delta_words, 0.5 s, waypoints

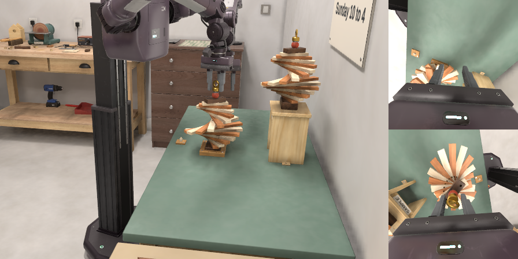R 90 368 1467, 0 100 0, -92 0 39, 37. L 145 415 1647, 3 99 -17, 98 0 19, 44. Base. Camera 627, 1 34 94, 100 -2 0

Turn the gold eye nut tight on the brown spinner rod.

R away 1 ccw 65 L right 0 tipaway 0 B500500500
